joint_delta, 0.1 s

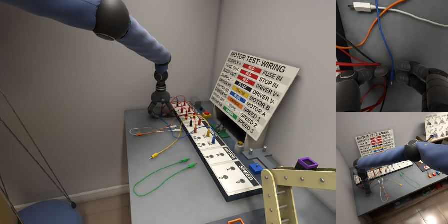R joints 71 5 -105 53 -66 -4 -27, 860 39 4, -3 2 -100, -97 25 3, 20, tips 0 -22 158, 15 21 160, -15 21 160. Torso joints 933. Base. Camera 543 -840 538, 34 81 -47, 92 -39 0

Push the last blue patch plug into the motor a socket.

R498495499492502502497501t500500500i500500500m500499500 B500500500
